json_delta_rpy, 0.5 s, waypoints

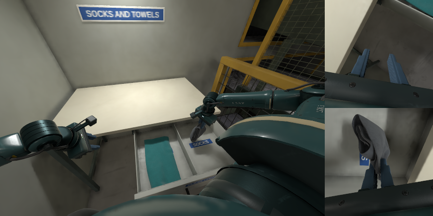R 337 -503 823, 9 -9 -99, 100 0 9, 8. L 490 32 914, 38 -31 -87, -92 0 -40, 38. Base. Head -35 38. Camera 100 -50 1314, 65 -45 -62, -57 -82 0

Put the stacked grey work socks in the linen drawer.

{"right": {"position": {"x": -67.7, "y": 2.4, "z": -62.6}, "rotation": {"roll": 0.9, "pitch": -11.6, "yaw": -0.4}, "grip": 0.05}, "left": {"position": {"x": -0.3, "y": 0.0, "z": 0.1}, "rotation": {"roll": 0.0, "pitch": -0.2, "yaw": 0.0}}}
